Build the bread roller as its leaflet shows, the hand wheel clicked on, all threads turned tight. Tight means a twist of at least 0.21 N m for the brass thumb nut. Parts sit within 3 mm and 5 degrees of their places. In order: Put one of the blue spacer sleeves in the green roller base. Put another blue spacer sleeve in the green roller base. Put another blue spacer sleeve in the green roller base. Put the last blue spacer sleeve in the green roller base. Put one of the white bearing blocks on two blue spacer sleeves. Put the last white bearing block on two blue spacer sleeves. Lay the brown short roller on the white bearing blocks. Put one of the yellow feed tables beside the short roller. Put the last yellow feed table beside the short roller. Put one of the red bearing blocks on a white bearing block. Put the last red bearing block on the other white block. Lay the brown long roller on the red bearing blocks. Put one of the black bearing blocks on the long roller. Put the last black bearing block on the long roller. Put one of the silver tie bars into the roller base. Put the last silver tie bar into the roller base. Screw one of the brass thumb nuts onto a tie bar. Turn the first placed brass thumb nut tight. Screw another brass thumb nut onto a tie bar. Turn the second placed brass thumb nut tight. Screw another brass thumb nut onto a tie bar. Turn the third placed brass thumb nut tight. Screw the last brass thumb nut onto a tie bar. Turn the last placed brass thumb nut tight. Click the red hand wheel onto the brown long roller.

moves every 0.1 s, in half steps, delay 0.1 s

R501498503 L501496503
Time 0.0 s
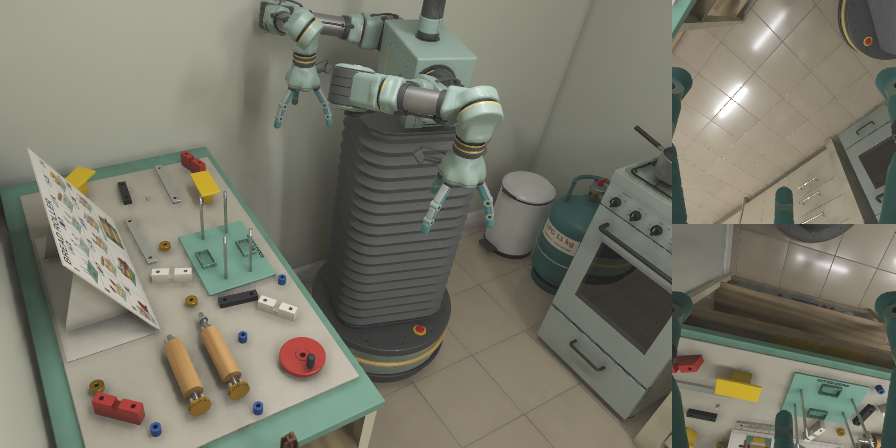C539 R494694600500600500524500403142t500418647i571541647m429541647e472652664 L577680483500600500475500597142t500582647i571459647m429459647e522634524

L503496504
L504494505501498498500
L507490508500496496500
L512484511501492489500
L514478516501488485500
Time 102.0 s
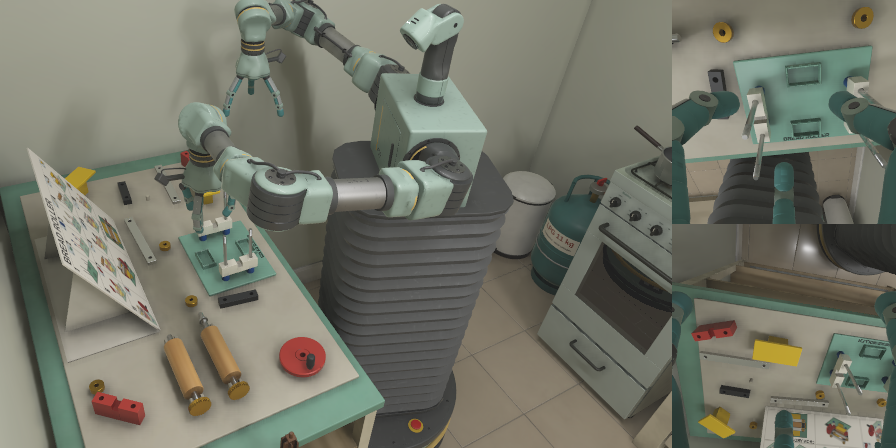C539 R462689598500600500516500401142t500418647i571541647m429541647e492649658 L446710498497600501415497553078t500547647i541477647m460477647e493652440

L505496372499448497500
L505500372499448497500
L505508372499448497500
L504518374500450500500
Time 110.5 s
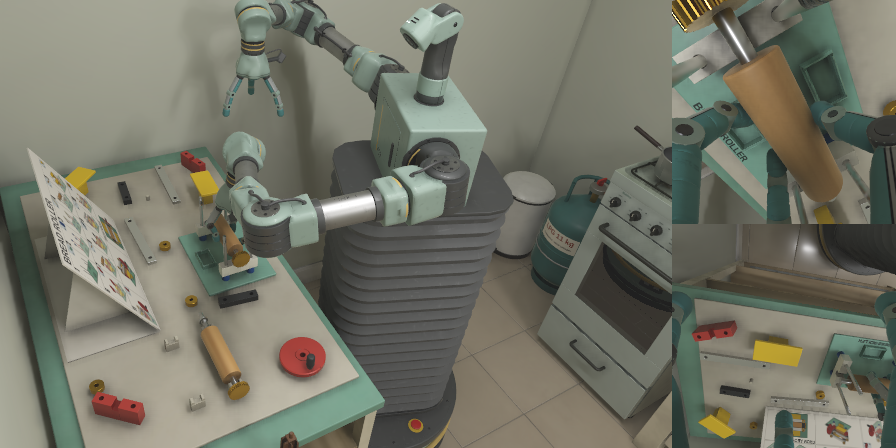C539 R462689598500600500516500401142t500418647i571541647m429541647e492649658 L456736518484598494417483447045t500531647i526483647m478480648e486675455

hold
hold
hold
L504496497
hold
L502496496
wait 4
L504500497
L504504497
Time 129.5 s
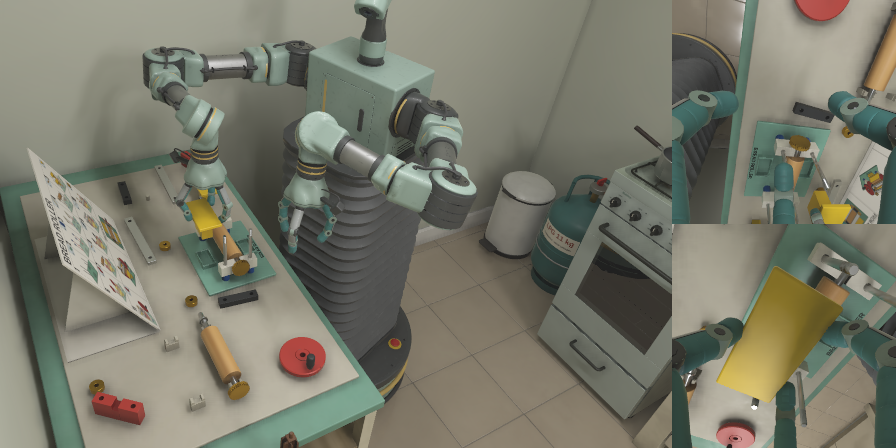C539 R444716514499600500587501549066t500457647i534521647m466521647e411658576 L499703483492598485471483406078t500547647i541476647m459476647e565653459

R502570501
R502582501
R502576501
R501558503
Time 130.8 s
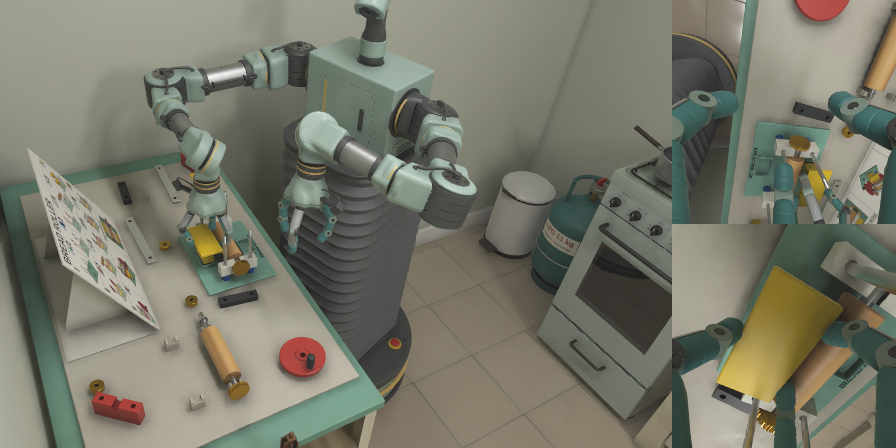C539 R444736514498600499587502550066t500457647i534521647m466521647e411671576 L499703483492598485471483406078t500547647i541476647m459476647e565653459

hold
hold
hold
R501498503
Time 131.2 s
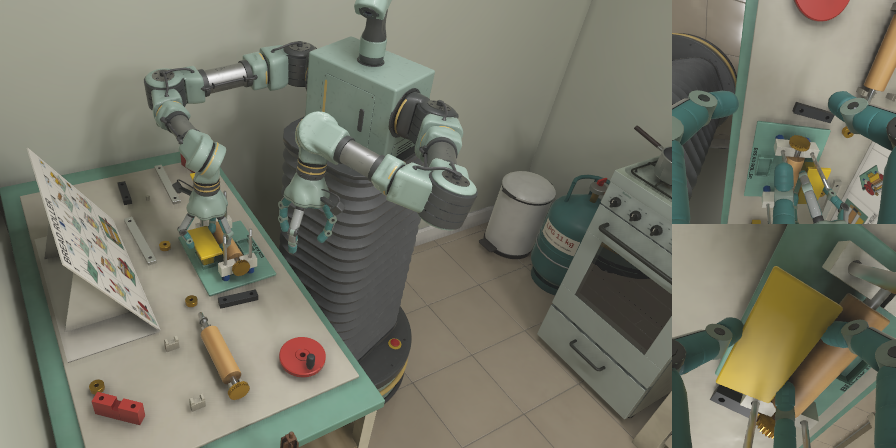C539 R444737514498600499587502550066t500457647i533521647m466521647e412672576 L499703482492598485471483406078t500547647i541476647m459476647e565653459

hold
Rt500488500i508504500m493504500
Rt500481499i511506500m489506500
Rt500480499i512507500m488507500
Rt500489499i512509500m488508500
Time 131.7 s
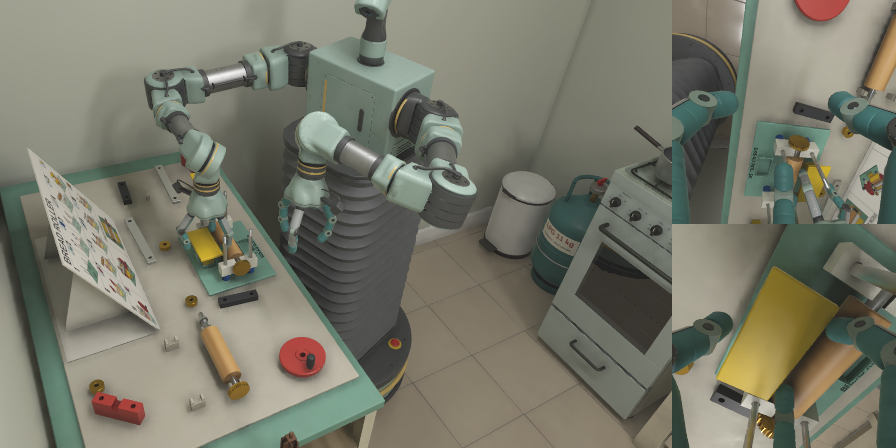C539 R444737513498600499587502550090t500438647i542525647m458525647e412672576 L499703483492598485471483406078t500547647i541476647m459476647e565653459

Rt500502500i509509500m490508500
Rt500508500i505508500m494508500
Ri500506500m500506500
Rt500504500i494504500m506504500
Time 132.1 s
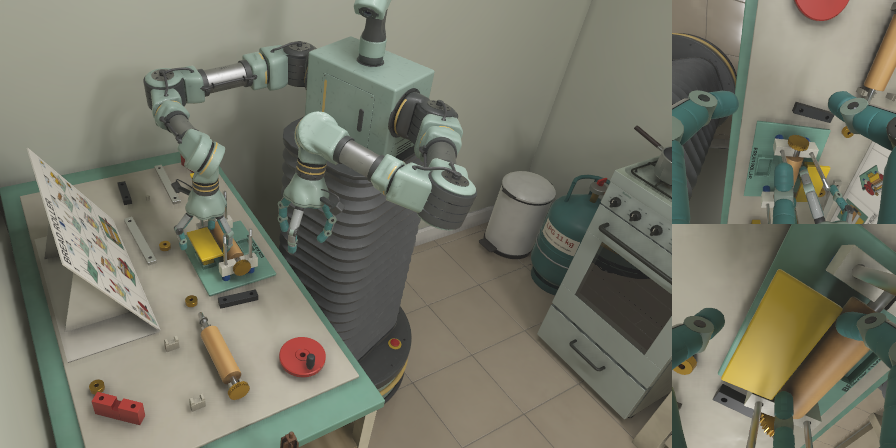C539 R443737513498600499587502549092t500444646i545527647m454527647e411671576 L499703483492598485471483406078t500547647i541476647m459476647e565653459

Ri490502500m511502500
Ri485500499m516500499
hold
Ri503498500m497498500
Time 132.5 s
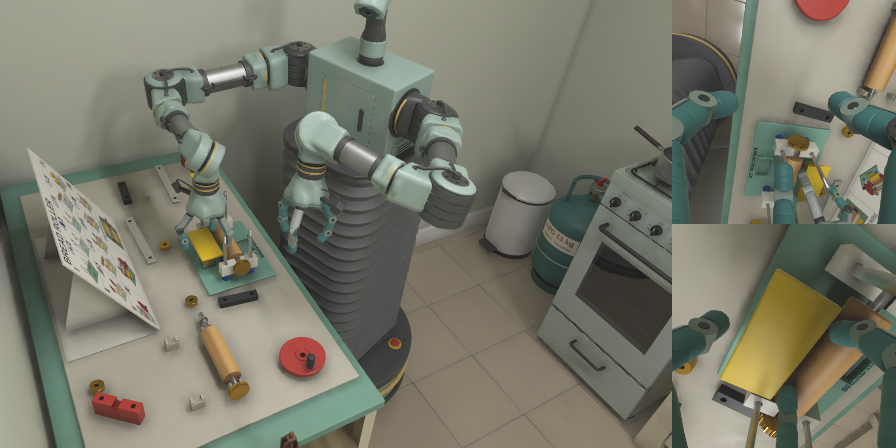C539 R444737513498600499587502549076t500445647i533526646m467526646e412672576 L499703483492598485471483406078t500547647i541476647m459476647e565653459

Ri512498501m488498501
Ri518498500m481498500
R501496503i510502500m490502500
R501478503i497501500m503501500
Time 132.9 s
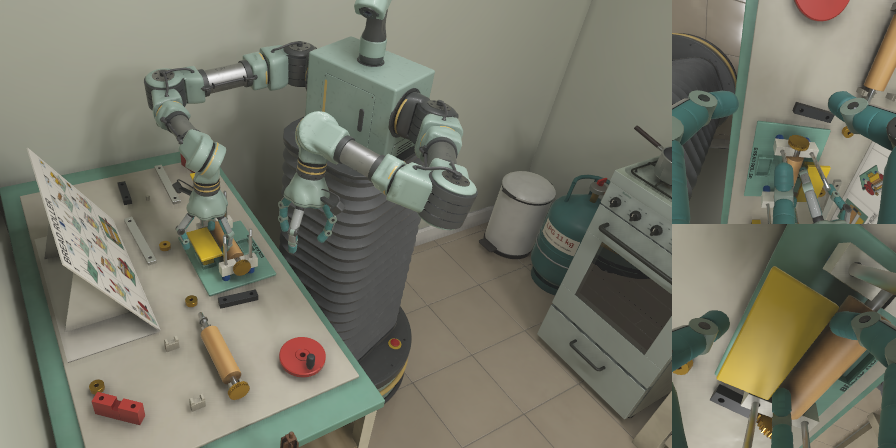C539 R444737514498600499587502550090t500445647i547523647m453523647e412672576 L499703483492598485471483406078t500547647i541476647m459476647e565653459

R501456503t500499500i490501500m509499500
R502430501t500501500i493501500m507502500
R502414501t500503500i501502500m500502500
R500402504t500505500i504501500m497502500
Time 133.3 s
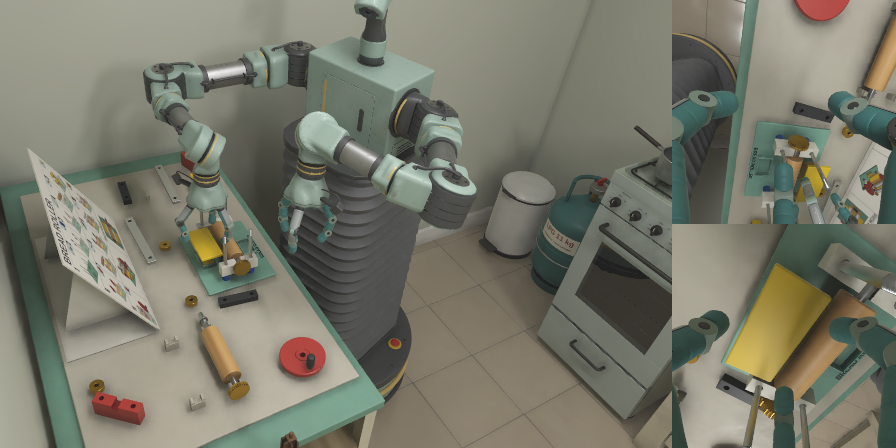C539 R444727514498600499587502550082t500446647i540525647m460525647e411665576 L499703483492598485471483406078t500547647i541476647m459476647e565653459

R499402515
R498410544
R499422572
R497438589
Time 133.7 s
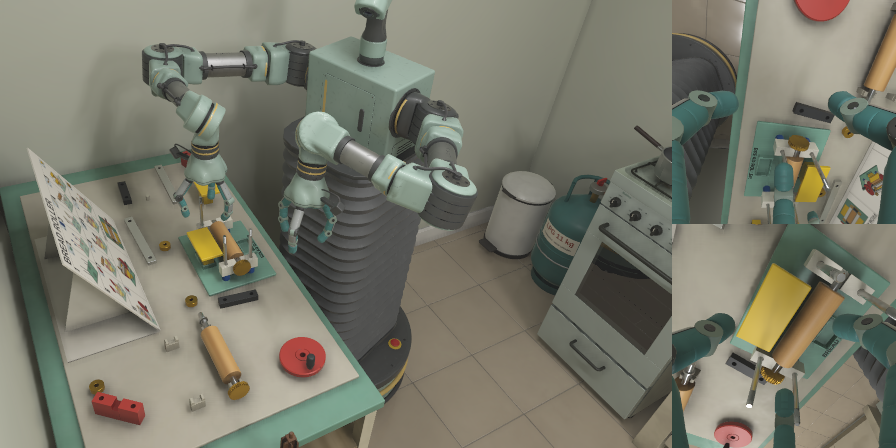C539 R444711520498600499587502550084t500450647i543525647m457525647e409655581 L500703482492598485471483406078t500547647i541476647m459476647e565653459

R496448590
R497462575
R499472554
R500484530
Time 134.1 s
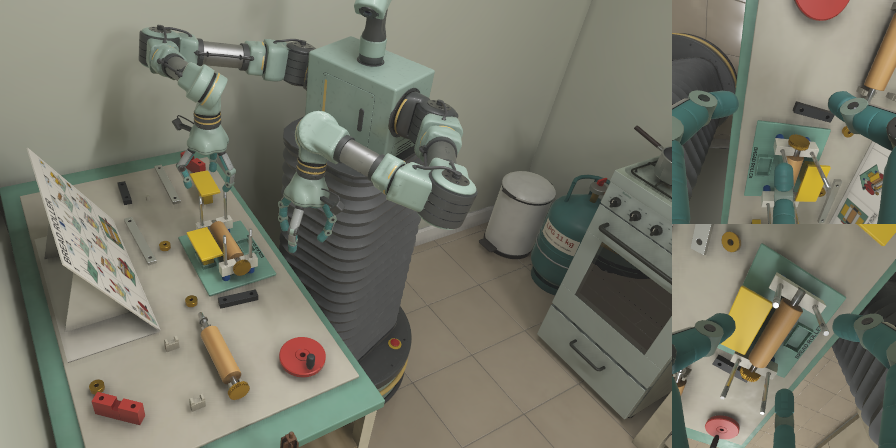C539 R443704533498600499587502550084t500450647i543525647m457525647e406650592 L499703483492598484471483406078t500547647i541476647m459476647e565653459

hold
hold
hold
hold
hold
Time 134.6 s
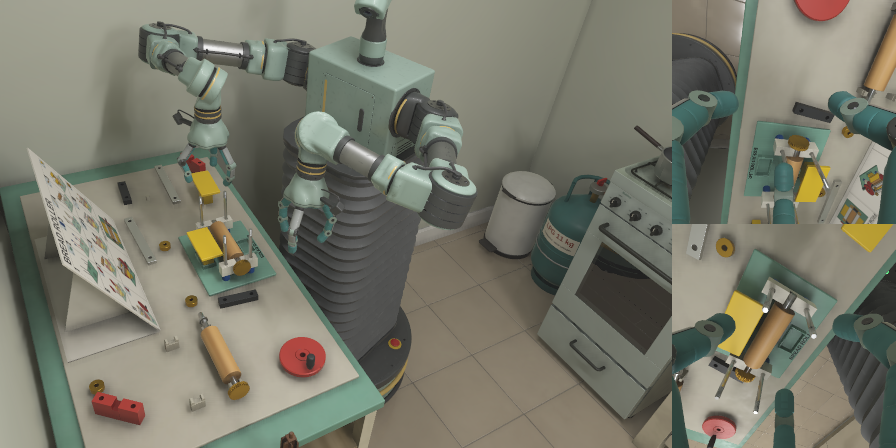C539 R443703535498600499587502550084t500450647i543525647m457525647e405650594 L499703483492598485471483406078t500547647i541476647m459476647e565653459

B500502495
B499505487
B498509477
B498512468
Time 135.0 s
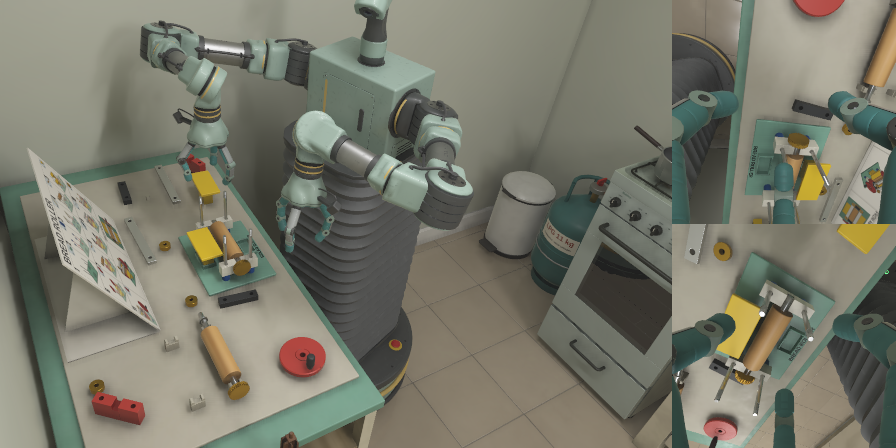C539 R442703538498600499589502545084t500450647i543525647m457525647e407650597 L496703483491598485467483407078t500547647i541476647m459476647e562653457

B498516460
B498519452
B497522444
B497525437
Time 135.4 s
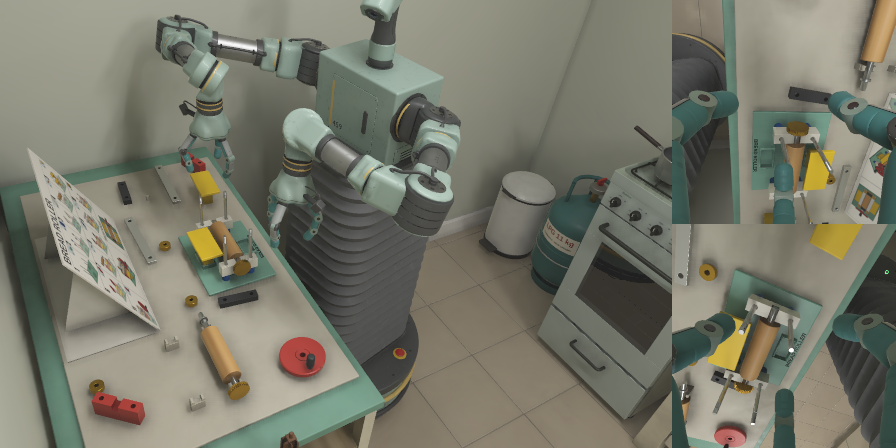C539 R442703548498600500595502532084t500450647i543525647m457525647e416650611 L488703486489598486453483413078t500547647i541476647m459476647e550653450

B497527431
B497529426
B497530422
B497531419
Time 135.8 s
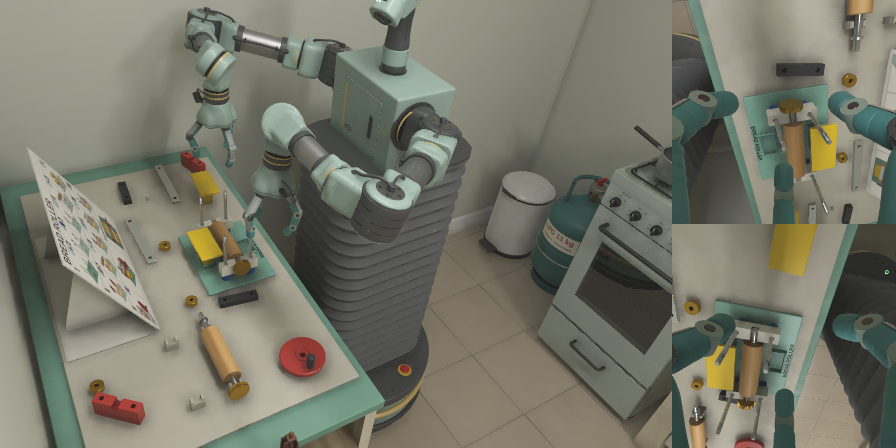C539 R445703564498600500600502510084t500450647i543525647m457525647e433650630 L476703493486598489435483426078t500547647i541476647m459476647e529653444

B497532417
R502498501 B496533417
B496532417
B497531419
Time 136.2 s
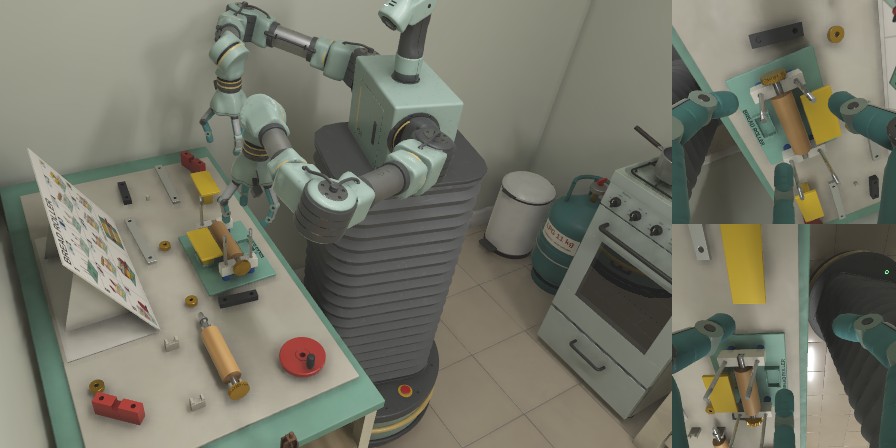C539 R452703577498600500599502488084t500450647i543525647m457525647e457650647 L466703502484598492421483442078t500547647i541476647m459476647e504653443

B497531421
B497530425
B497527430
B497525436
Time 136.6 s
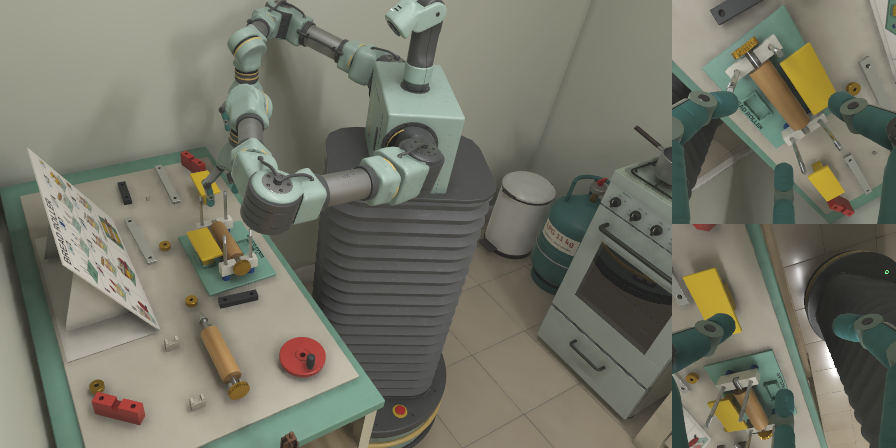C539 R461703590498600501594502466084t500450647i543525647m457525647e481650656 L458703513483598496410483461078t500547647i541476647m459476647e482653447

B497522442
B498520449
B498516457
B498513466
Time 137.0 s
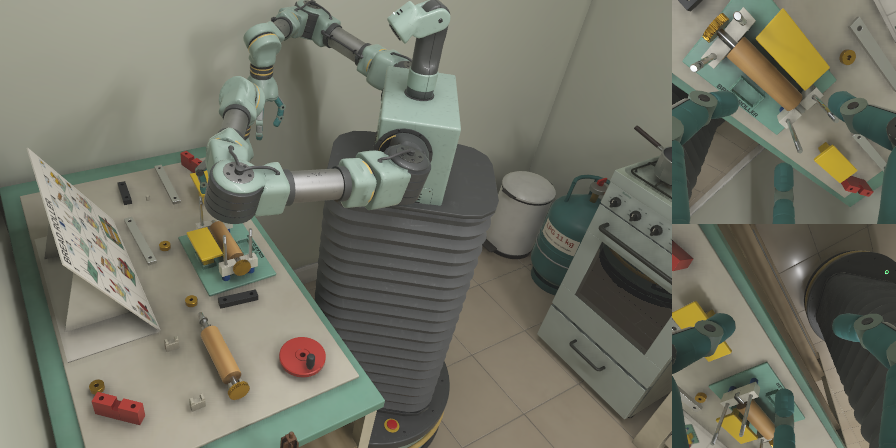C539 R468703597498600501588502452084t500450647i543525647m457525647e499650660 L454703522483598499405483475078t500547647i541476647m459476647e468653453

B498510475
B499506485
B500502494
hold
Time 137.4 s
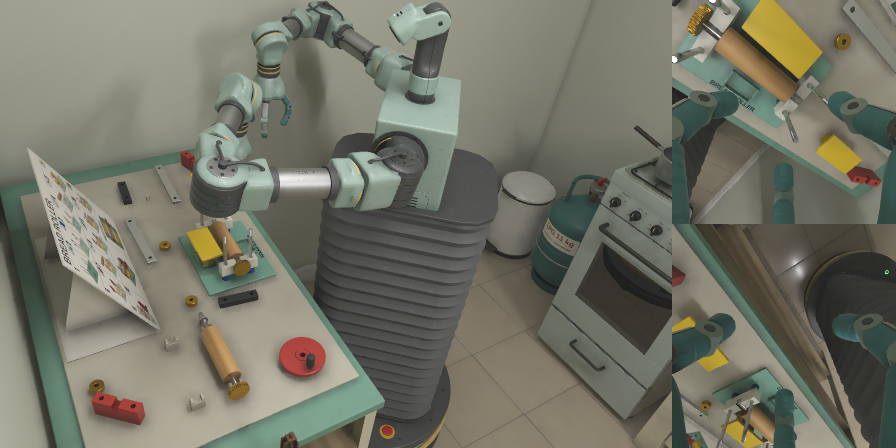C539 R471703599498600501585502448084t500450647i543525647m457525647e505650660 L453703524483598500403483480078t500547647i541476647m459476647e463653455

hold
L495504522501496498500t500509500i507496500m493496500
L486512545502494496500m492496500
L474516577501490494500
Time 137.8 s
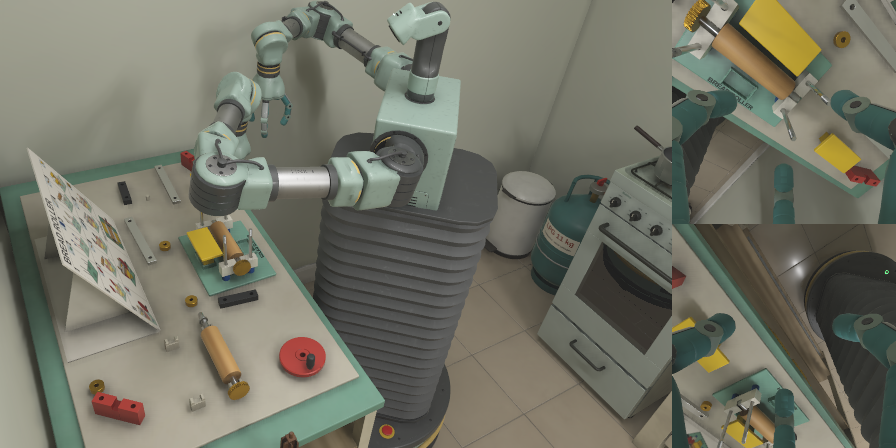C539 R471703599498600501585502448084t500450647i543525647m457525647e505650660 L451704529484599500404484478092t500554647i546473647m453473647e462654459

L466518600502488492500
L462518618500484491500
L460518621503484490500i501500500
L460522621503484490500
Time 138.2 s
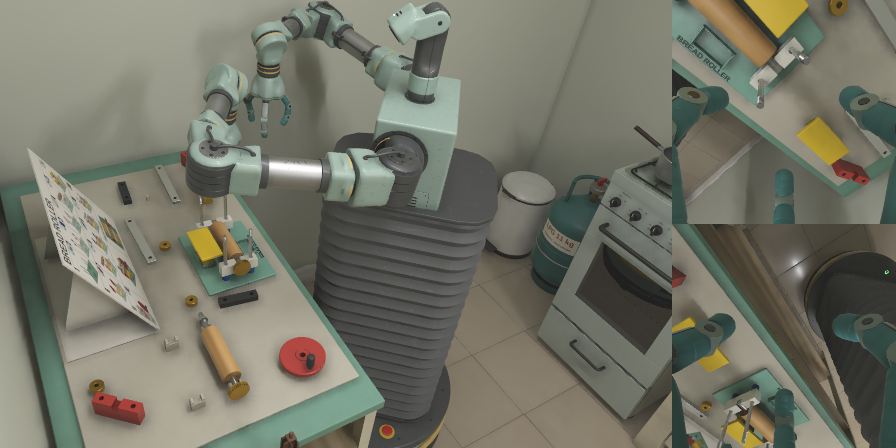C539 R471703600499600501585502448084t500450647i543525647m457525647e505650660 L443708550491600499405491469095t500555647i548472647m452472647e456656478

L460528617503484490500
L462542613502484492500
L463550607502484492500
L466562597502484492500
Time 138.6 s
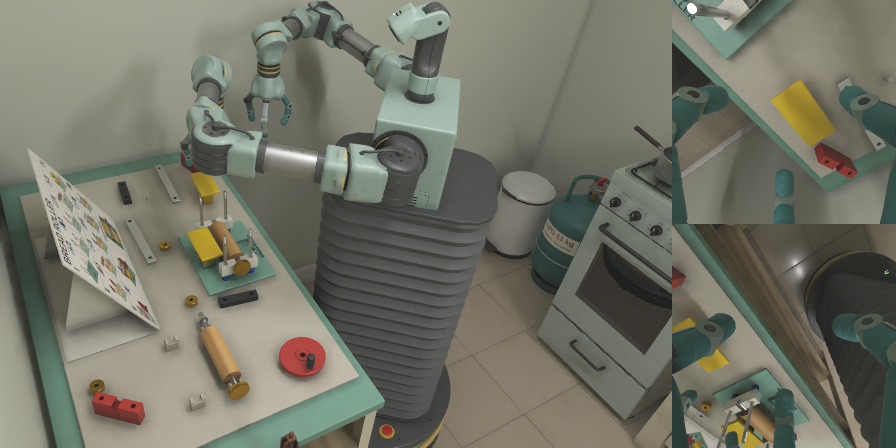C539 R471703600498600501585502448084t500450647i543525647m457525647e505650660 L436716571497600499409497459095t500555647i548472647m452472647e456661500

L470566584501486494500
L481564553502492496500
L492554525
L499534502502498501500
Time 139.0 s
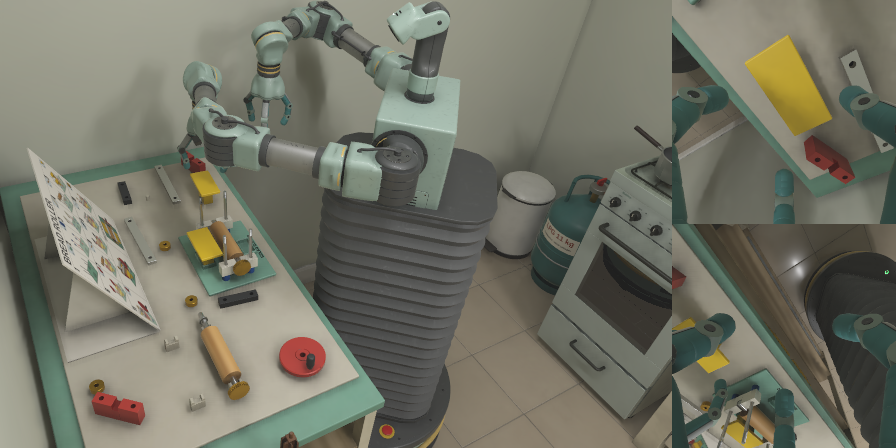C539 R471703600498600501585502448084t500450647i543525647m457525647e505650660 L433726580500600499411500455095t500555647i548472647m452472647e458668514

L502514496
hold
hold
hold
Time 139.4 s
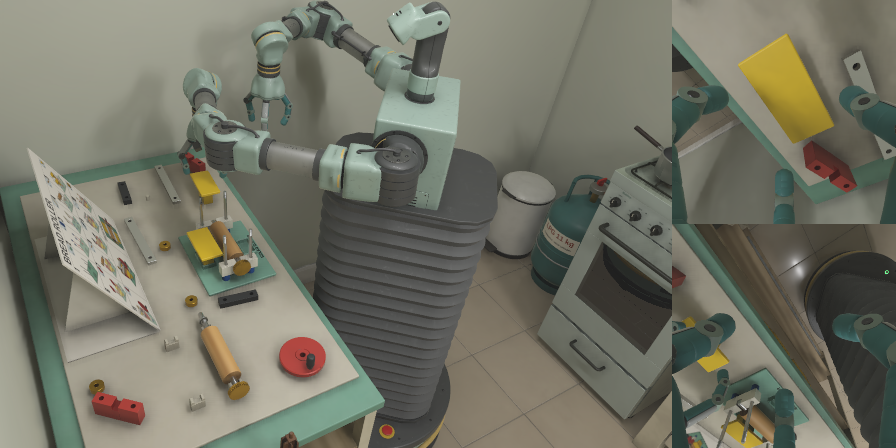C539 R471703599498600501585502448084t500450647i543525647m457525647e505650660 L433728580500600500411500454095t500555647i548472647m452472647e458669514

L504514497
L505530496
L504548493
L504552493
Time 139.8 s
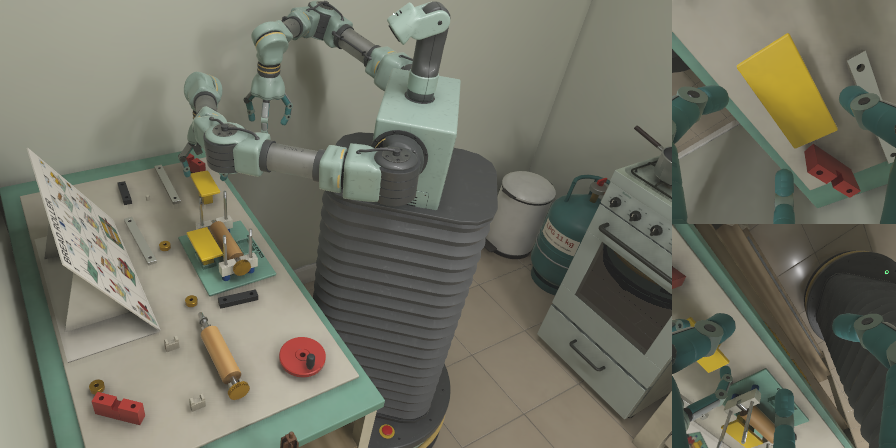C539 R471703600498600501585502448084t500450647i543525647m457525647e505650660 L433734580500600500411500454095t500555647i548472647m452472647e458673514

L504546493
L503536495
L504518497
hold
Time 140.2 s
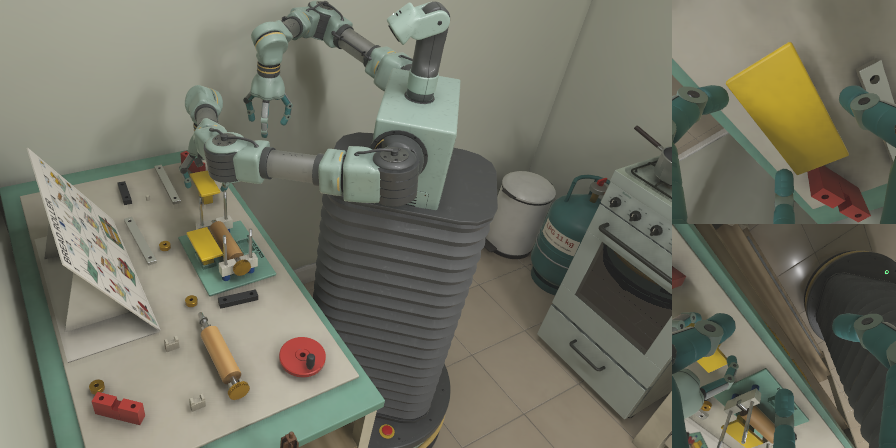C539 R471703600498600501585502448084t500450647i543525647m457525647e505650660 L433741579500600500411500454095t500555647i548472647m452472647e459677513

L503498499
hold
hold
Lt500484500i488507500m513507500
hold
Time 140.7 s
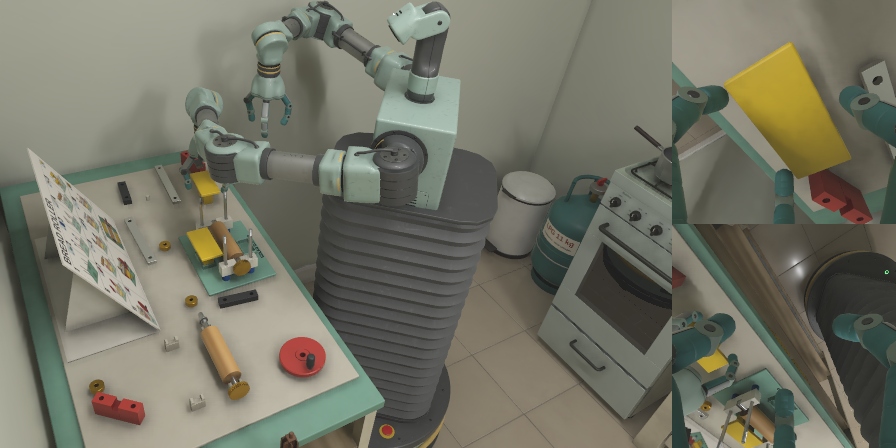C539 R471703600498600501585502448084t500450647i543525647m457525647e505650660 L433741579500600500411500454089t500552647i546474647m454474647e459678514

Li488507500m512507500
Lt500493499i492505500m507505500
Lt500490498i489507499m510507499
L502498496t500486496i488509497m512509497
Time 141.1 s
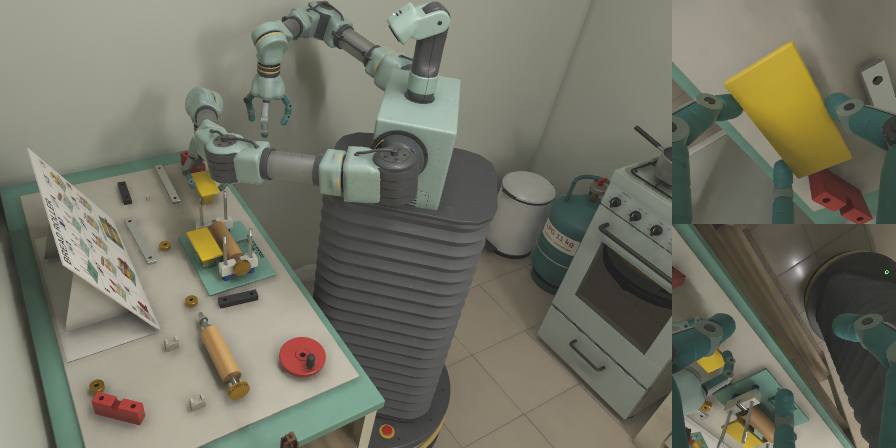C539 R471703600498600501585502448084t500450647i543525647m457525647e505650660 L433741580500600500411500454069t500544647i535478647m464478647e459678514

Lt500483496i489511497m511511497
Lt500481495i491512497m509512497
Lt500479495i493515497m507514497
Li494516497m506515497
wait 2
L507474490
L515448481
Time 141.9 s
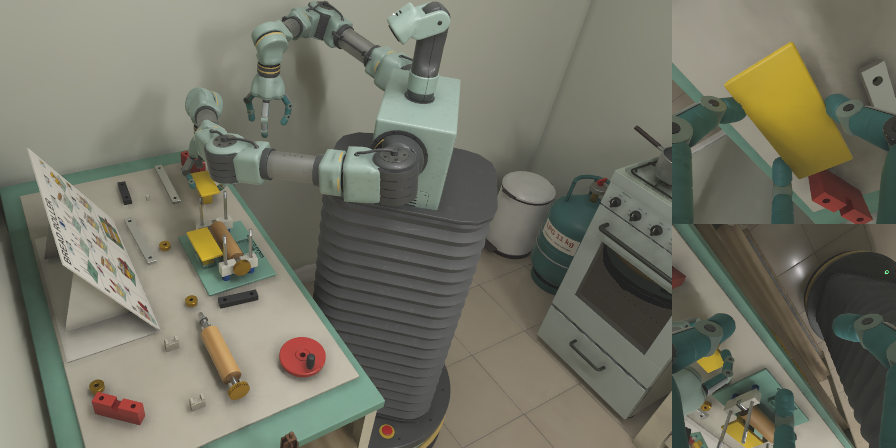C539 R471703600498600501585502448084t500450647i543525647m457525647e505650660 L433740579500600500411500454065t500543647i534479647m467479647e459677513

L520414470e488456462
L526392459e487446455
L529378457500498500500e488434453
L530372455
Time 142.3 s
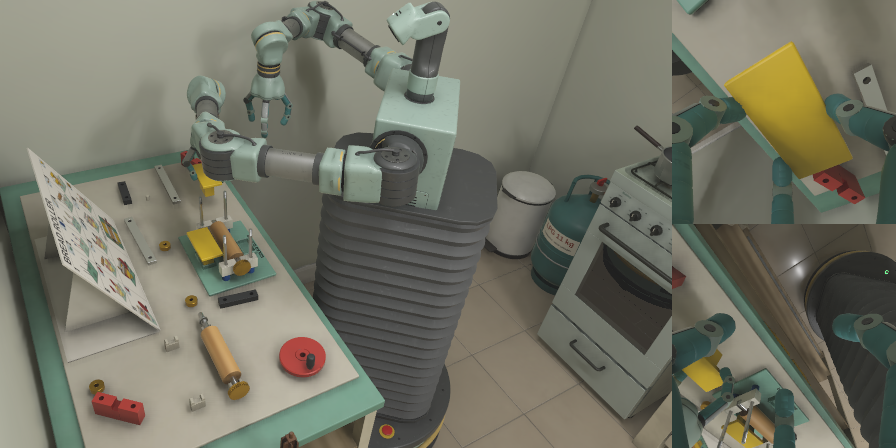C539 R471703600498600501585502448084t500450647i543525647m457525647e505650660 L437723573500600500411500454065t500543647i534479647m467479647e456668505

L530374455
L531376453
L536378449
L539384441501498498500
